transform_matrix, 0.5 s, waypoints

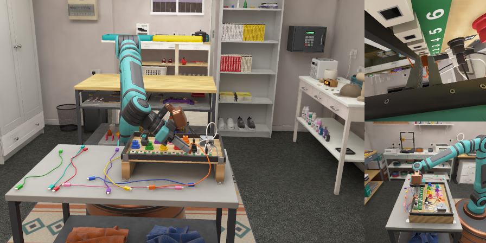R 528 552 110, -31 74 -60, -92 -39 0, 12. Camera 1610 1023 568, -87 -39 -29, -42 91 2
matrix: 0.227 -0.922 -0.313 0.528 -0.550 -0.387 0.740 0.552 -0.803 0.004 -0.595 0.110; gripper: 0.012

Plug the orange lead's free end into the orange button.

matrix: 0.229 -0.923 -0.308 0.529 -0.545 -0.384 0.745 0.552 -0.807 -0.003 -0.591 0.116; gripper: 0.027
